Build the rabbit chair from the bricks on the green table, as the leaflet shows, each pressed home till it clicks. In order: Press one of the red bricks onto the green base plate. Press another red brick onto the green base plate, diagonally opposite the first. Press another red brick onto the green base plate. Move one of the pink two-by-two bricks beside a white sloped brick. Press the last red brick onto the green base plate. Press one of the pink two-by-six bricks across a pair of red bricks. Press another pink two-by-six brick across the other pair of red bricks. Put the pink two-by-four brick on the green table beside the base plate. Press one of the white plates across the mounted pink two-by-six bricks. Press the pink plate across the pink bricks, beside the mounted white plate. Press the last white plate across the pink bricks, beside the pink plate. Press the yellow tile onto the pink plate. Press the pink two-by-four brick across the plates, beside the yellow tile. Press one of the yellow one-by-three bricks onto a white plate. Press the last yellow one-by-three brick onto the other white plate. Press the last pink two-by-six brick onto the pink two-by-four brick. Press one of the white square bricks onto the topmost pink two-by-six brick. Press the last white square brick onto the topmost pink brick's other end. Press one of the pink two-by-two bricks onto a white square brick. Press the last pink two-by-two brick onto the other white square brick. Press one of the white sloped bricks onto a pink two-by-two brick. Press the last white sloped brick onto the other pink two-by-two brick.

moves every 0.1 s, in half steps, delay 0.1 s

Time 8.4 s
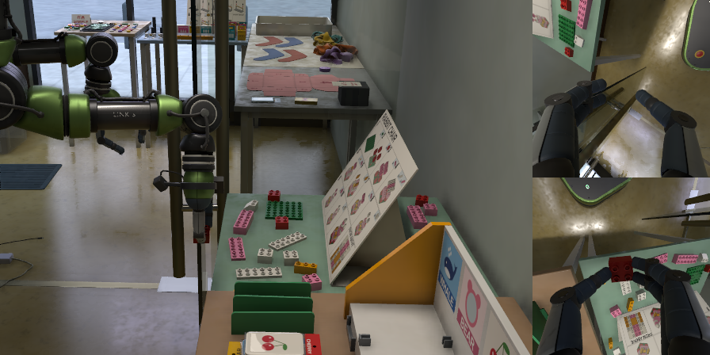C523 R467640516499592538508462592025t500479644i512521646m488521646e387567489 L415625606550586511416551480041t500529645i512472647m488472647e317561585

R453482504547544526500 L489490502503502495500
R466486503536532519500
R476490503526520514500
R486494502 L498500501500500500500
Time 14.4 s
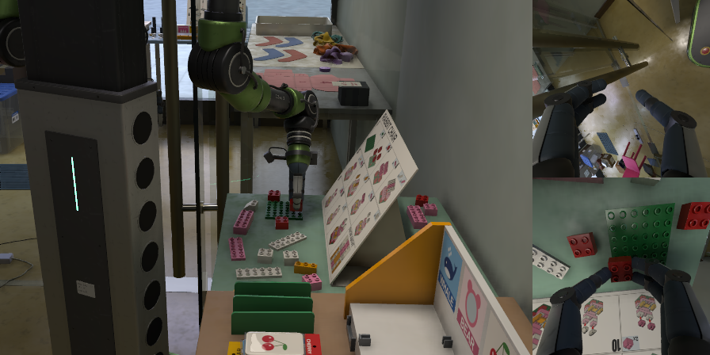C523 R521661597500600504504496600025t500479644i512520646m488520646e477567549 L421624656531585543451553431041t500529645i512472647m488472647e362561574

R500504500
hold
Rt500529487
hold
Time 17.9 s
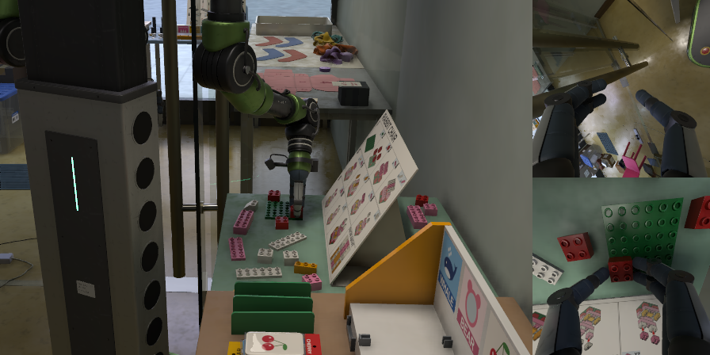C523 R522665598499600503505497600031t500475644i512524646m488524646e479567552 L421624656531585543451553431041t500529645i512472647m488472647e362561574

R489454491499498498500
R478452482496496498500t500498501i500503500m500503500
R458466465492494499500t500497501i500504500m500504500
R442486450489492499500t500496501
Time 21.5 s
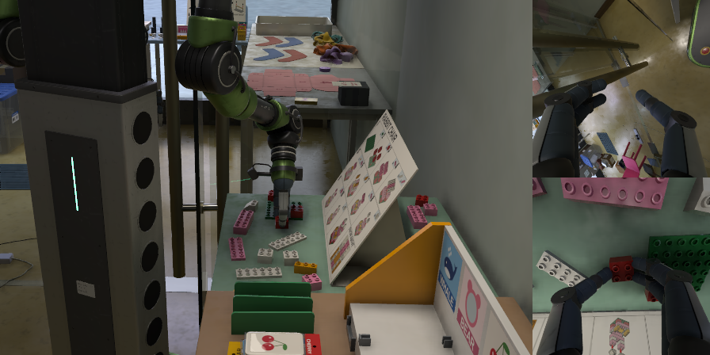C523 R512667584500600500499500600025t500480644i512522646m488522646e472565540 L421624656531585543451553431041t500529645i512472647m488472647e362561574

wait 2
R498484501
R497470505500502500500
R491460524499508498500
R486462544497518497500
R482472567502536493500
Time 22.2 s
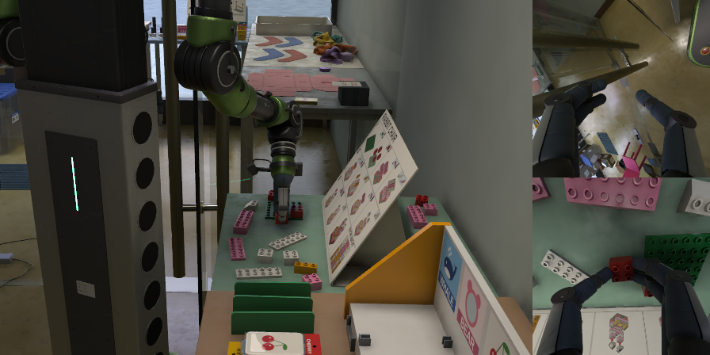C523 R511662586501600500501500600025t500480644i512522646m488522646e472565540 L420624656531585543451553431041t500529645i512472647m488472647e362561574

R481482578508552493500
R484490575514568495500
R486492563516578500500
R491490550514584504500
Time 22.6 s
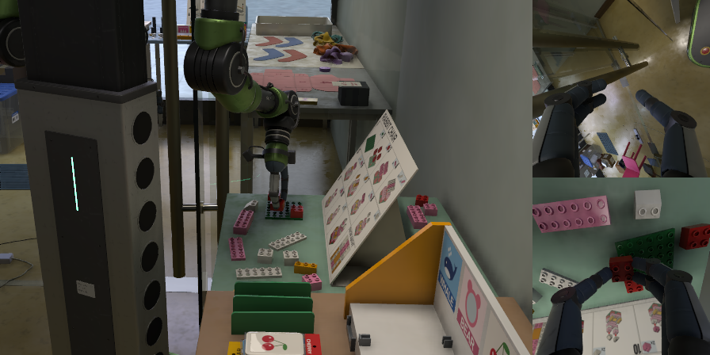C523 R508659598505600503529496596025t500480644i512522646m488522646e476566544 L421624657531585543451553431041t500529645i512472647m488472647e362561574

R494488542509586508500
R496488538505586509500t500530485i500473488
R496490535501586507500
R495494534498586507500
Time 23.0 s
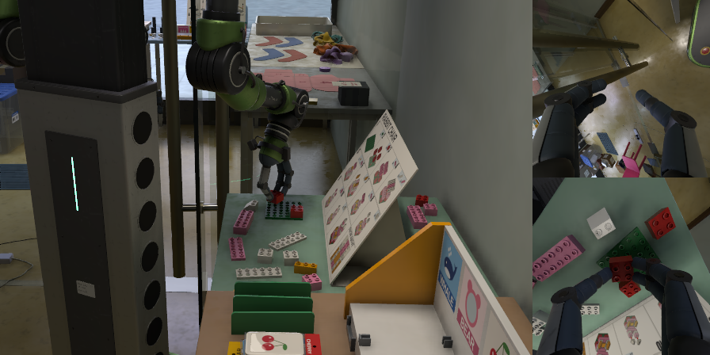C523 R507658605504600506565492575025t500480644i512522646m488522646e476566546 L420624656531585543451553431041t500529645i512472647m488472647e362561574

R495498531497586505500
R495500531497586505500
R497504530497584503500
R496510525498576501500
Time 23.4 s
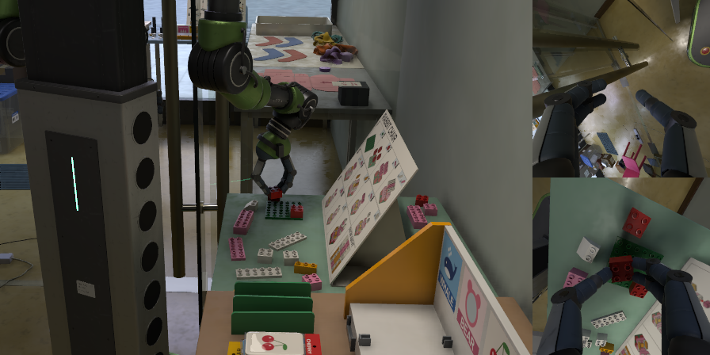C523 R507657610504600503593496537025t500480644i512522646m488522646e477567549 L421624657531585543451553431041t500529645i512472647m488472647e362561574

R497516521499562498500
R496524514500542500500
R498528507500524500500
R498522501
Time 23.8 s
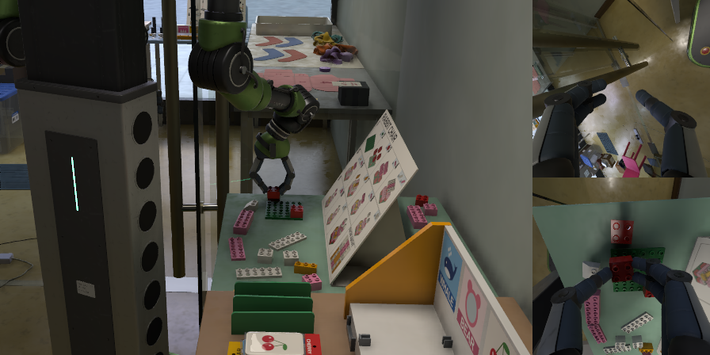C523 R506660614504600500600496500025t500480644i512522646m488522646e477567550 L421624656531585543451553431041t500529645i512472647m488472647e362561574

hold
hold
R500500500
hold
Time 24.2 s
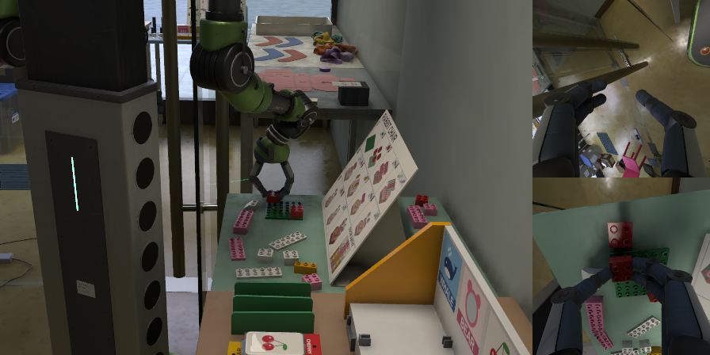C523 R506662614504600500600496496025t500480644i512522646m488522646e478567550 L421624656531585543451553431041t500529645i512472647m488472647e362561574

hold
R497502500500500497500
R497506500
R497508500499502496500
R497510500
Rt500529486i500472488m500472488
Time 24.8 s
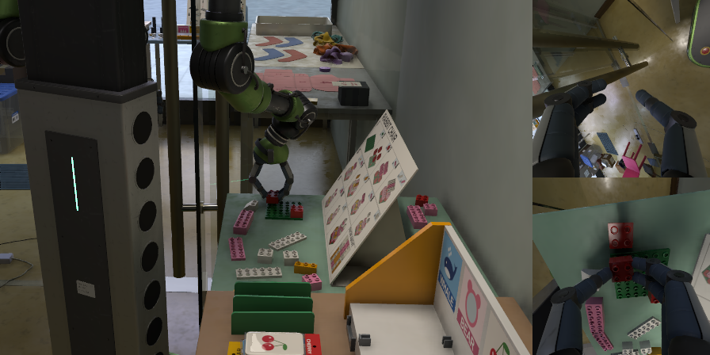C523 R506663614505600500600495496025t500480644i512522646m488522646e478567550 L421624656531585543451553431041t500529645i512472647m488472647e362561574

R500506500500500500500
R501502502
R501502502
hold
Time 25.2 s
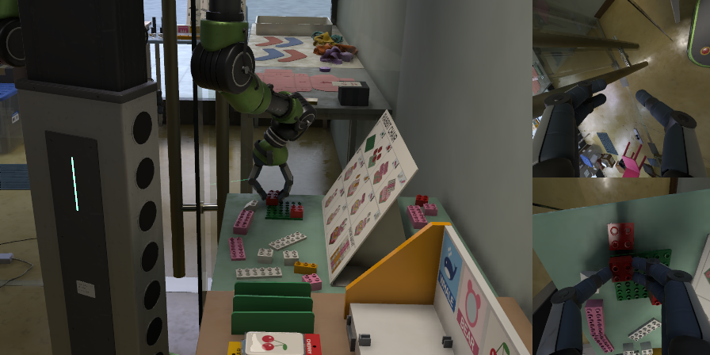C523 R506664614506600499600494495025t500480644i512522646m488522646e478567551 L421624656531585543451553431041t500529645i512472647m488472647e362561574

R501502502
R500508500
R499516498
R499520496
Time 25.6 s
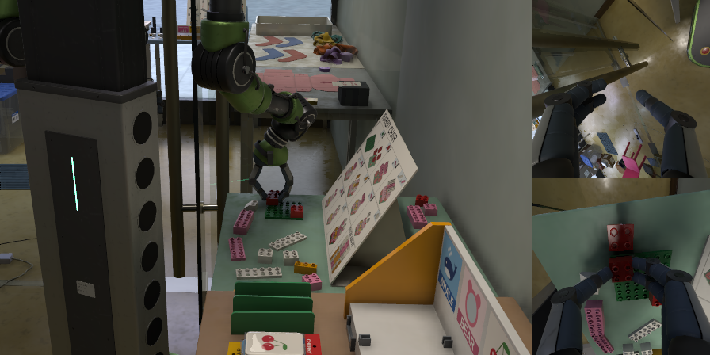C523 R506665615505600499600495495025t500480644i512522646m488522646e478567551 L420624656531585543451553431041t500529645i512472647m488472647e362560574

R499524496
hold
Rt500531484i500474490m500474490
R497510497
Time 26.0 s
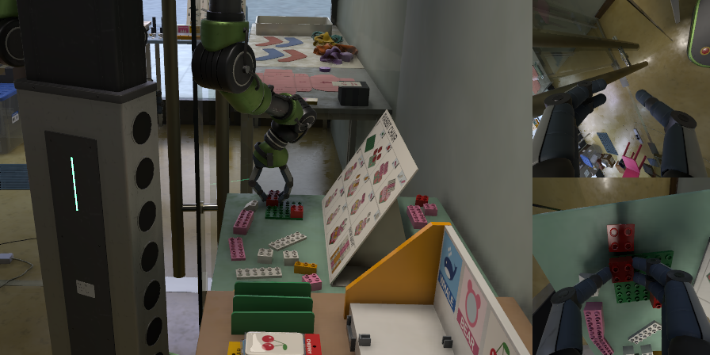C523 R506666615506600500600494495025t500480643i512522646m488522646e479567552 L420624656531585543451553431041t500529645i512472647m488472647e362560574

R499504498
R500502497
hold
hold
hold
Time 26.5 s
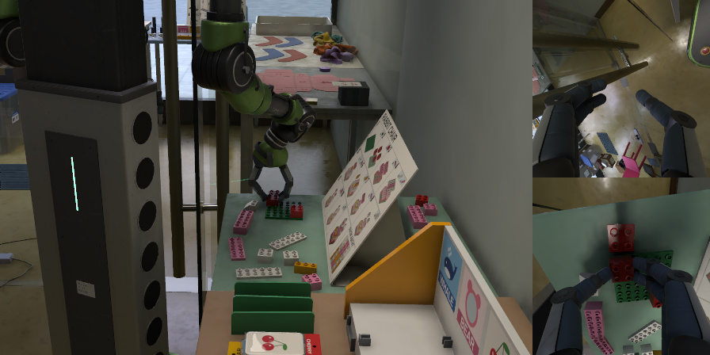C523 R506665615506600500600494495025t500480643i512522646m488522646e478567551 L420624657531585543451553431041t500529645i512472647m488472647e362561574

R499502498t500524489i500480493m500480493
R499500498t500508497i500493498m500493498
Rt500499500i500501500m500501500
Rt500498500i500502500m500502500
R499498498t500498500i500502500m500502500
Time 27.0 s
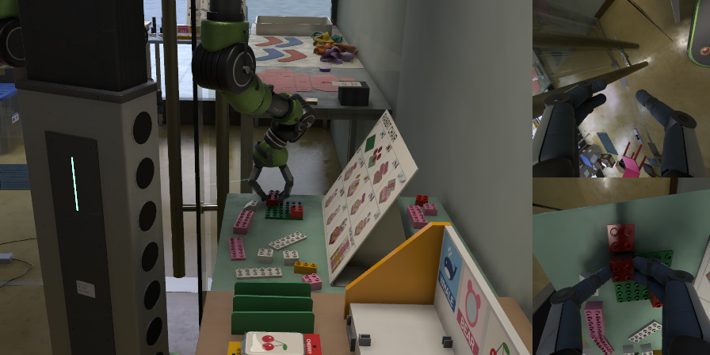C523 R506665615506600499600494495030t500478644i512525646m488525646e478567551 L421624656531585543451553431041t500529645i512472647m488472647e362561574

R499496498
R499482498
R501468502
R505458517501502504500
R508460533501506510500t500496501i500502500m500502500
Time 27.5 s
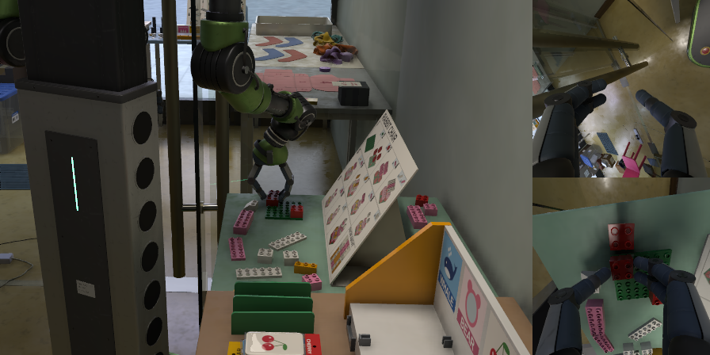C523 R506663615505600499600494495031t500477644i512525646m488525646e478567550 L421624657531585543451553431041t500529645i512472647m488472647e362561574

R509476553501508510500t500495501
R510496560501510507500i500502500m500502500
R507514550501508504500t500497501
R505524530t500498501i500501500m500501500
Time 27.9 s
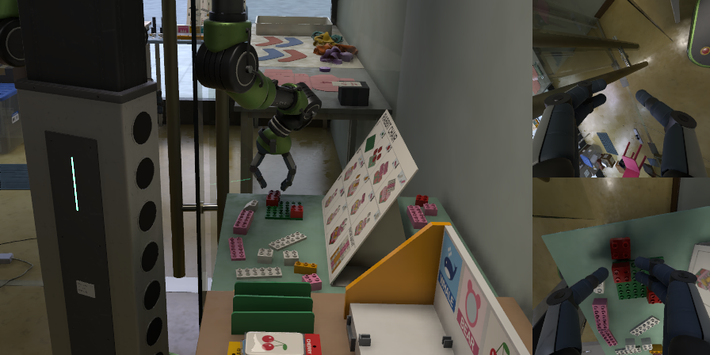C523 R507659623501600500600499491037t500473644i512527646m488527646e482567556 L421624656531585543451553431041t500529645i512472647m488472647e362561574

R501520513
hold
hold
hold
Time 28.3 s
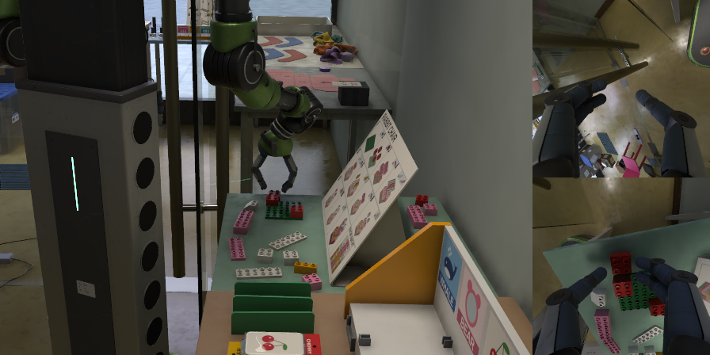C523 R507662625500600500599500490039t500471645i512528646m488528646e483567558 L421624657531585543451553431041t500529645i512472647m488472647e362561574

hold
R500510500
R500518500500502500500
R500524500
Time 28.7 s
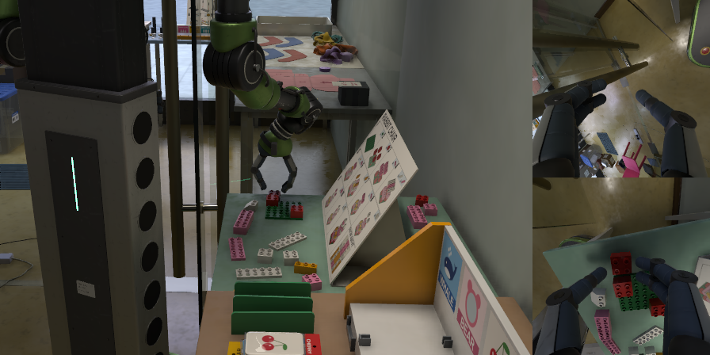C523 R507663625500600500599500489040t500471645i512528646m488528646e484567559 L421624657531585543451553431041t500529645i512472647m488472647e362561574

R500522497
R500516497
R500510497
R499506498
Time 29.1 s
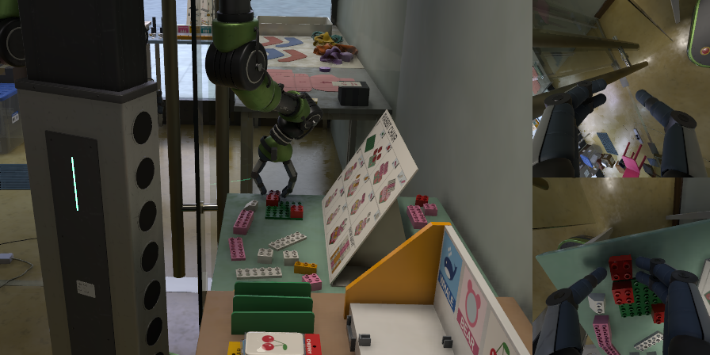C523 R508666625500600500599500489040t500471645i512528646m488528646e484567560 L421624657531585543451553431041t500529645i512472647m488472647e362561574

hold
hold
Rt500504500i500496500m500496500
Rt500505500
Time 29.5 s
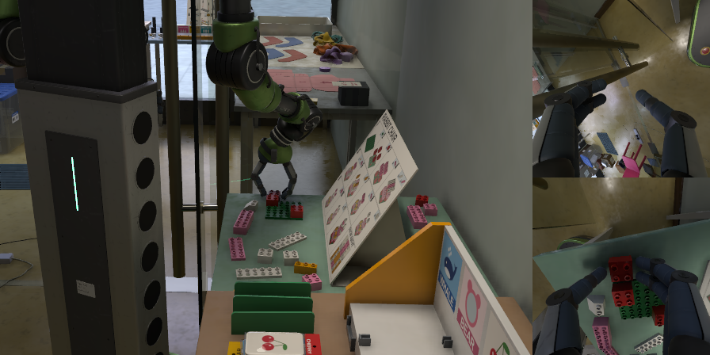C523 R508667625500600500599500489039t500472645i512527646m488527646e485567561 L421624657531585543451553431041t500529645i512472647m488472647e362561574

Ri500496500m500496500
Rt500505500i500496500m500496500
Rt500505500i500496500m500496500
Rt500502500i500496500m500496500
Rt500506498i500496499m500496499
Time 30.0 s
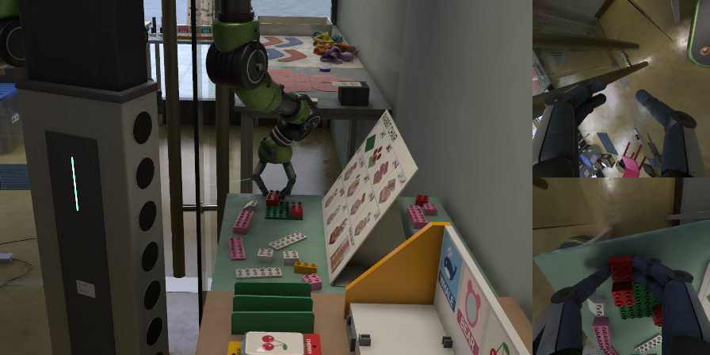C523 R508667625500600500599500489029t500477646i512523647m488523647e485567561 L421624657531585543451553431041t500529645i512472647m488472647e362561574

Rt500519492i500486495m500486495
Rt500531484i500476490m500477490
Rt500533482i500473489m500474489
Rt500532483i500473488m500473488
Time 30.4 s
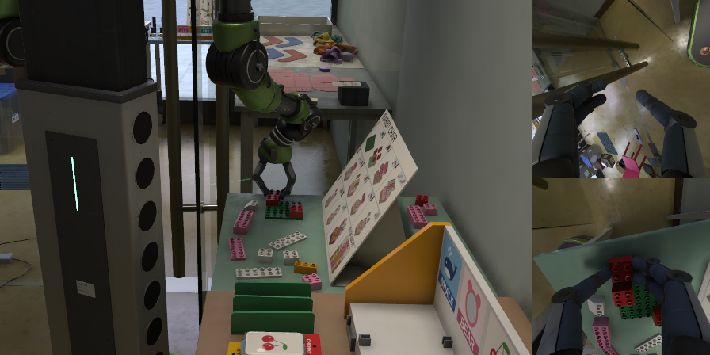C523 R508667625500600500599500489025t500480644i512522646m488522646e485567561 L421624657531585543451553431041t500529645i512472647m488472647e362561574

Rt500531484
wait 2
R500482500
R501466502
R506454513500498500500
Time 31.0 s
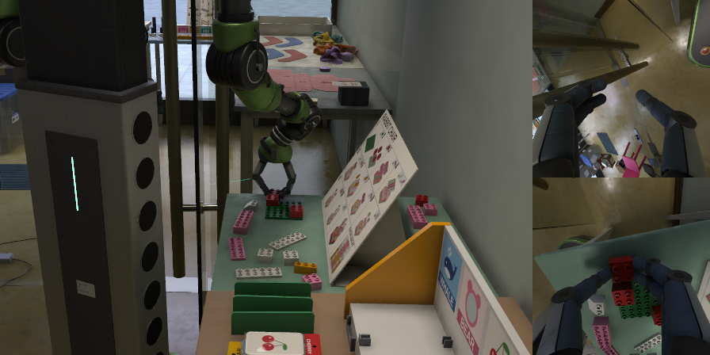C523 R508666626500600500599500489025t500480644i512522646m488522646e485567560 L421624657531585543451553431041t500529645i512472647m488472647e362561574

R514452522
R525464516500496500500
R536478495500496500500
R548490458500494497500
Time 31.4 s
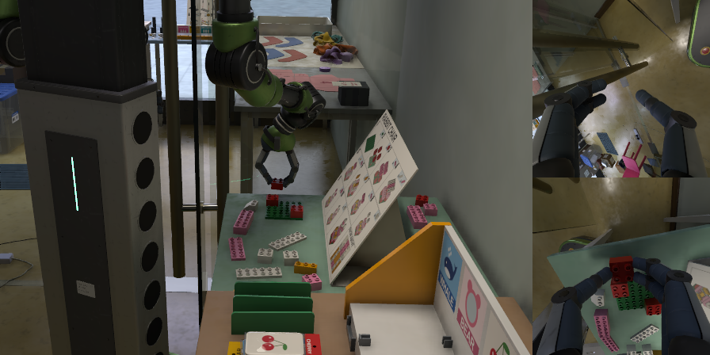C523 R511659628500600500600500490025t500480644i512522646m488522646e485567561 L421624657531585543451553431041t500529645i512472647m488472647e362561574

R558498427499492496500
R556504419
R547512426499494493500
R530520452
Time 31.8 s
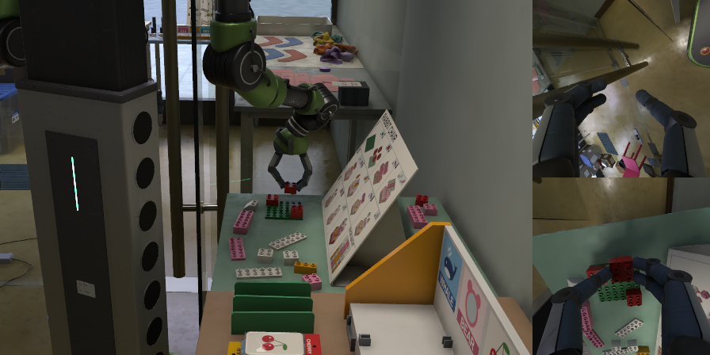C523 R519659618501600500600499494025t500480644i512522646m488522646e483567559 L421624657531585543451553431041t500529645i512472647m488472647e362561574

R516526473
R506522489t500530485i500472488m500472488
hold
hold
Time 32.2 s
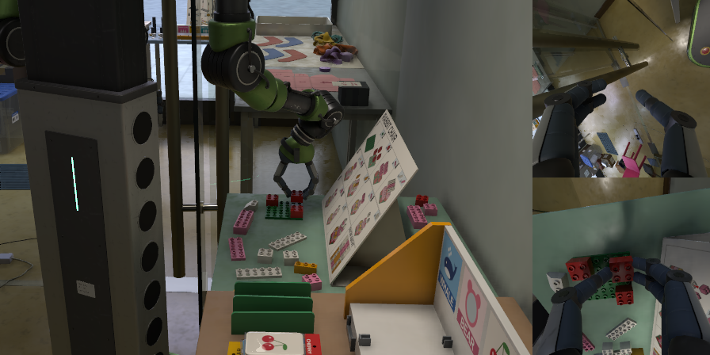C523 R522663614504600500600496495025t500480644i512522646m488522646e483567558 L421624657531585543451553431041t500529645i512472647m488472647e362561574

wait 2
R497502500500500497500
R496506498
R496508498
R497510500
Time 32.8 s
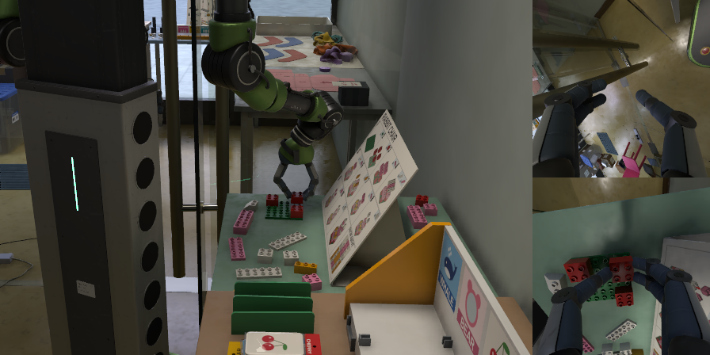C523 R522663614505600500600495495025t500480644i512522646m488522646e483567558 L421624656531585543451553431041t500529645i512472647m488472647e362561574

R500508500
R500506500
R501504502
hold
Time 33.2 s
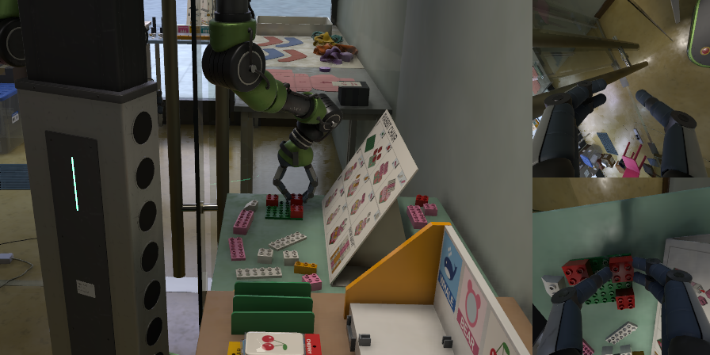C523 R522665614505600500600495495025t500480644i512522646m488522646e483567559 L421624657531585543451553431041t500529645i512472647m488472647e362561574

hold
R501502502
R500510500
R499516498
R497522497
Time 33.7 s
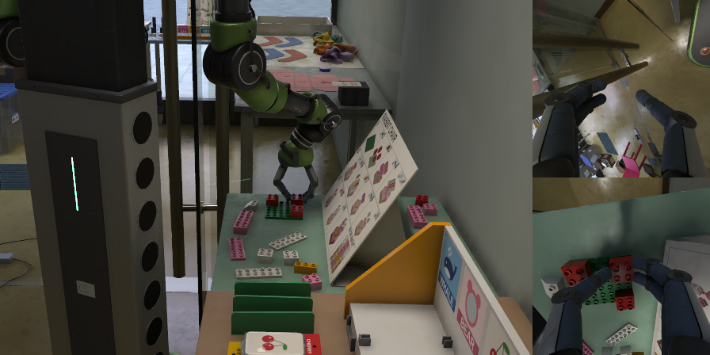C523 R522665614505600500600495495025t500480644i512522646m488522646e484567559 L420624656531585543451553431041t500529645i512472647m488472647e362560574

R496524495
Rt500531484i500473489m500474489
R497518497
R497510497
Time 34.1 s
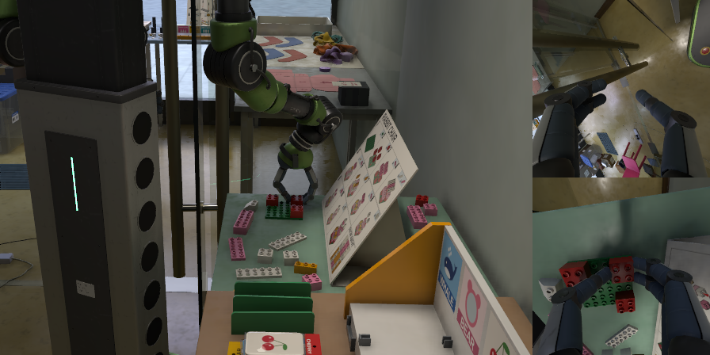C523 R522666614506600500600494495025t500480643i512522646m488522646e484567559 L420624656531585543451553431041t500529645i512472647m488472647e362560574

R500504497
R500502497
hold
hold
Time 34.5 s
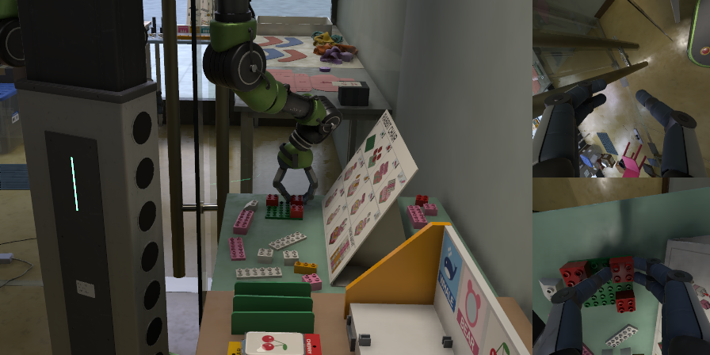C523 R522666614505600500600495495025t500481643i512522646m488522646e484567559 L420624656531585543451553431041t500529645i512472647m488472647e362561574

hold
R499502498t500524489i500479493m500479493
R499500498t500508497i500493498m500493498
R499498498t500499500i500501500m500501500
Rt500498500i500502500m500502500
Rt500498500i500502500m500502500
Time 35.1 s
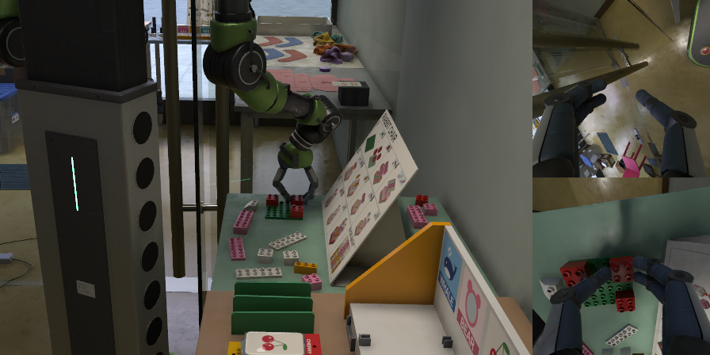C523 R522666614505600500600495495030t500478644i512525646m488525646e484567559 L421624657531585543451553431041t500529645i512472647m488472647e362561574

R499496498
R500482500
R503466503500498500500t500499500i500501500m500501500
R512454519500490500500
R523452538498478501500t500497501i500502500
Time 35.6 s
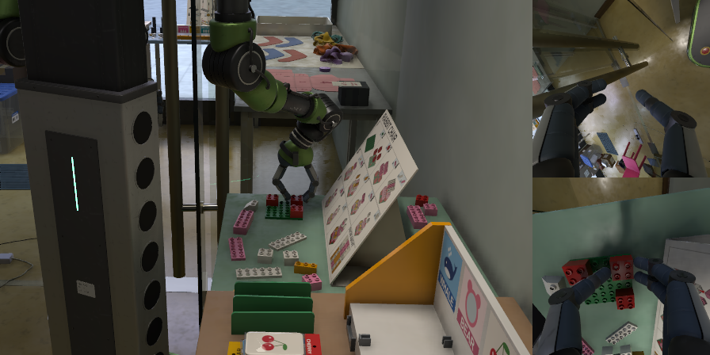C523 R522663614505600500600495495032t500477644i512526646m488526646e483567558 L421624657531585543451553431041t500529645i512472647m488472647e362561574

R548458567498460501500t500496501m500502500
R574468590497444503500t500496501
R602476597498432504500t500497501i500501500
R622478593497424503500t500498501
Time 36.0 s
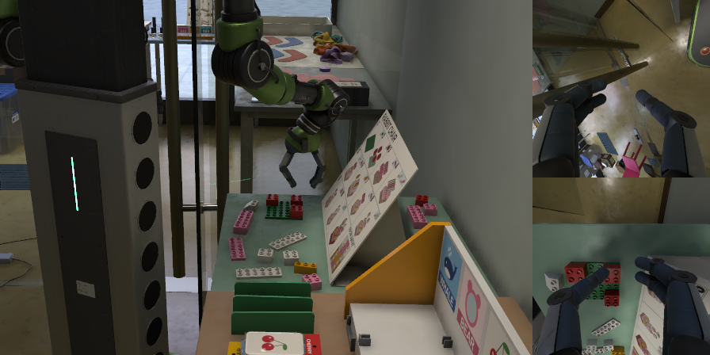C523 R530656624504600500598496517037t500473645i512527646m488527646e494566571 L420624656531585543451553431041t500529645i512472647m488472647e362561574

R638472575497422503500t500498501
R647462557495420504500
R649448539495420504500
R646434523495418504500
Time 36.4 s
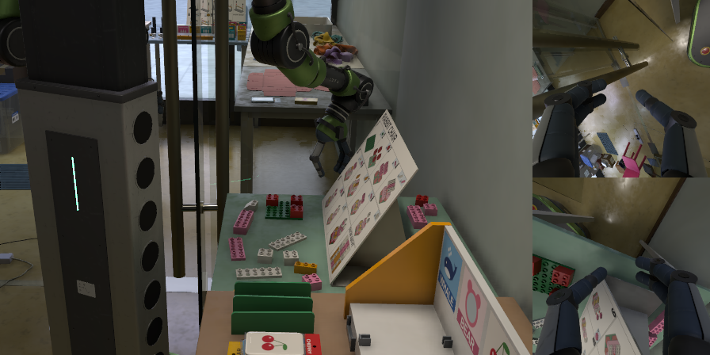C523 R552652637502600500582498557040t500471646i512528647m488528646e515556592 L421624657531585543451553431041t500529645i512472647m488472647e362560574

R642422510495420504500
R638412499497420503500
R630408490498424501500
R619410483500428500500
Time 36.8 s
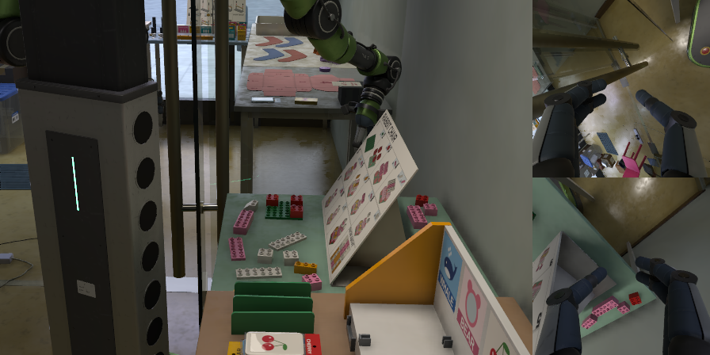C523 R572642639500600499554501584040t500471646i512528647m488528646e527545601 L421624657531585543451553431041t500529645i512472647m488472647e362560574

R600418481500438500500
R582430481500450500500
R558448484500464500500
R538466488502476499500
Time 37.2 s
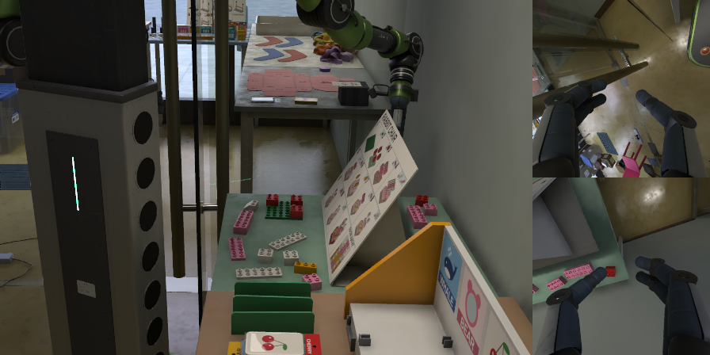C523 R590629637500600500521501598040t500471646i512528647m488528646e533541602 L421624656531585543451553431041t500529645i512472647m488472647e362560574

R519480494502486499500
hold
hold
R499498498
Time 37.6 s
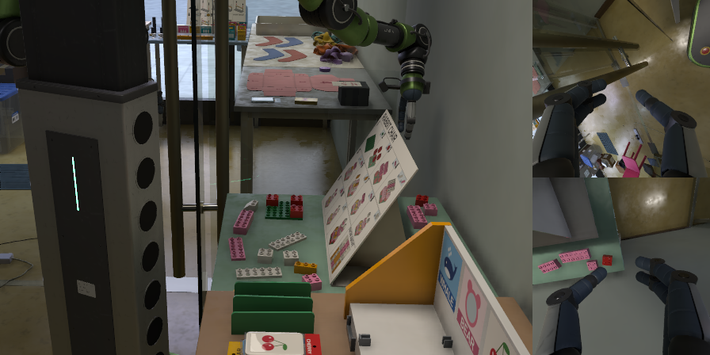C523 R595625635500600500510500600040t500471646i512528647m488528646e534541600 L421624656531585543451553431041t500529645i512472647m488472647e362560574

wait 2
R499502498 L499504498
R497514500e501514502 L499516498e501516502
R497530500e501532502 L499532498e501534502
R496550498e503546503 L497552500e501550502
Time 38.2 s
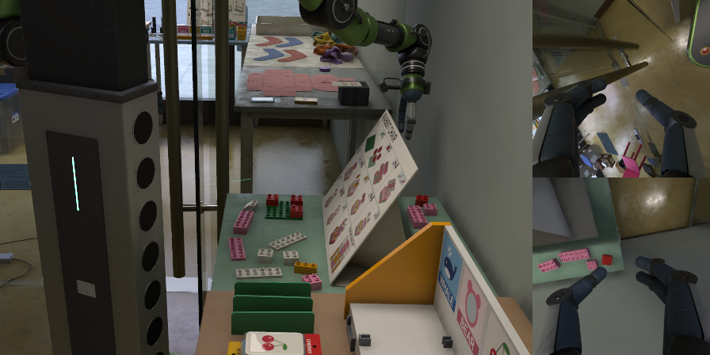C523 R596626635500600500510500600040t500471646i512528647m488528646e534543601 L421626656531585543451553431041t500529645i512472647m488472647e362562574

R499562498e505548506 L497562500e501556502
R499564498e505548506 L497564500e501558502
R499560498e504550505 L499562498e501558502
R499554498e501554502 L499558498e501556502
